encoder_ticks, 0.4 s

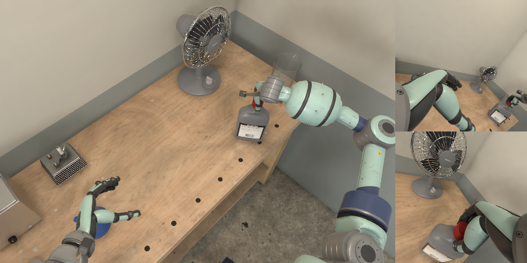R joints 105 75 -94 103 59 -93 79, 533 -511 210, 0 0 -100, 58 -82 0, 33, tips 15 22 124, 24 70 125, 6 70 125, -10 44 55. L joints 119 57 -105 116 107 -25 72, 520 62 353, -12 -86 -49, -99 14 0, 88, tips 15 5 125, 21 -98 126, 4 -98 125, -12 -99 122. Torso joints 416. Camera 208 134 1043, 39 -40 -83, -70 -71 1
3248,2900,977,3216,2723,990,2943,33,15,22,124,24,70,125,6,70,125,-10,44,55,3398,2698,859,3371,3263,1767,2863,88,15,5,125,21,-98,126,4,-98,125,-12,-99,122,416

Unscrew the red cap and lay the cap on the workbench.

3248,2900,978,3217,2724,987,2943,57,15,12,124,23,86,125,6,82,125,-10,41,61,3398,2697,859,3370,3264,1767,2862,88,15,4,125,21,-98,126,4,-98,125,-12,-99,122,416
